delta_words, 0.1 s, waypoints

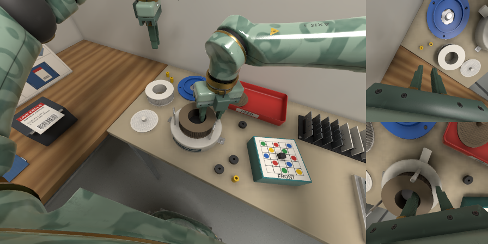R 85 337 252, -1 100 0, 99 1 16, 42. L -99 240 507, 0 100 1, -8 1 -100, 20. Base. Head 17 56. Camera 406, 0 83 56, 100 0 0

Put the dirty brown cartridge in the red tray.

R up 1 near 1 close 18 L right 1 near 1 tipaway 0 B500500500 E496500
